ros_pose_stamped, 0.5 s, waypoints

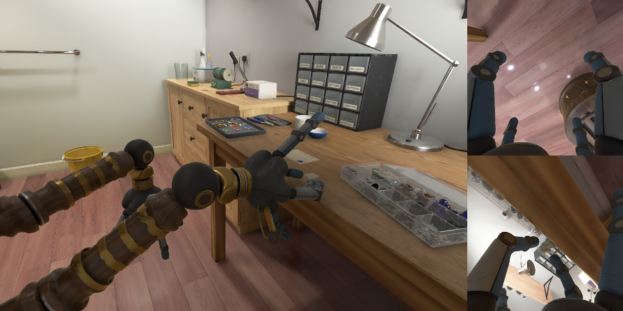R 827 -370 776, 97 -15 -21, 15 99 -1, 41, tips 0 -30 178, 146 0 157, 0 30 179, -146 0 158. L 586 22 497, 0 0 -100, 0 -100 0, 195, tips 0 110 179, 110 0 179, 0 -110 179, -110 0 179. Camera 345 -670 1051, 60 70 -37, 76 -65 1
right_pose: {position: {x: 0.8270, y: -0.3704, z: 0.7761}, orientation: {x: 0.056, y: 0.775, z: -0.051, w: 0.627}}
right_gripper: {position: 0.0412}
right_thumb: {thumb_x: 0.0000, thumb_y: -0.0304, thumb_z: 0.1785}
right_index: {index_x: 0.1461, index_y: 0.0004, index_z: 0.1572}
right_middle: {middle_x: -0.0002, middle_y: 0.0304, middle_z: 0.1789}
right_ring: {ring_x: -0.1456, ring_y: 0.0000, ring_z: 0.1578}
left_pose: {position: {x: 0.5865, y: 0.0220, z: 0.4966}, orientation: {x: -1.000, y: 0.000, z: 0.001, w: 0.001}}
left_gripper: {position: 0.1954}
left_thumb: {thumb_x: 0.0000, thumb_y: 0.1097, thumb_z: 0.1788}
left_index: {index_x: 0.1098, index_y: 0.0000, index_z: 0.1788}
left_middle: {middle_x: 0.0000, middle_y: -0.1098, middle_z: 0.1788}
left_ring: {ring_x: -0.1098, ring_y: 0.0000, ring_z: 0.1788}

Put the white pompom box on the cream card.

right_pose: {position: {x: 0.8316, y: -0.3722, z: 0.7806}, orientation: {x: 0.080, y: 0.922, z: -0.033, w: 0.378}}
right_thumb: {thumb_x: 0.0000, thumb_y: -0.0305, thumb_z: 0.1785}
right_index: {index_x: 0.1460, index_y: 0.0004, index_z: 0.1573}
right_middle: {middle_x: -0.0002, middle_y: 0.0306, middle_z: 0.1790}
right_ring: {ring_x: -0.1451, ring_y: 0.0000, ring_z: 0.1580}
left_pose: {position: {x: 0.5865, y: 0.0219, z: 0.4966}, orientation: {x: -1.000, y: 0.000, z: 0.000, w: 0.001}}
